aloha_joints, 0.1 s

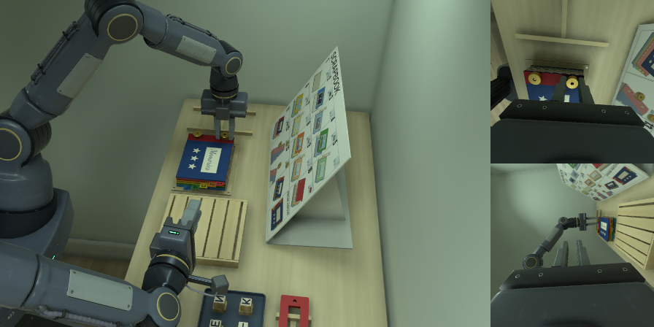R joints -7 51 5 91 79 68 133, 493 113 216, -8 100 0, 0 0 -100, 15. L joints 12 35 -44 84 13 54 48, 405 538 53, 0 0 -100, 98 19 0, 23. Torso joints 465. Base. Camera 784 -551 966, -21 72 -66, 95 30 2
[0.210, 0.617, -0.769, 1.467, 0.220, 0.940, 0.836, 0.21, -0.126, 0.887, 0.093, 1.582, 1.372, 1.181, 2.324, 0.14, 0.465, 0.000, 0.000, 0.000]

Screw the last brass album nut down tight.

[0.281, 0.583, -0.649, 1.467, 0.122, 0.931, 0.423, 0.00, -0.126, 0.887, 0.093, 1.583, 1.373, 1.180, 2.324, 0.14, 0.465, 0.000, 0.000, 0.000]
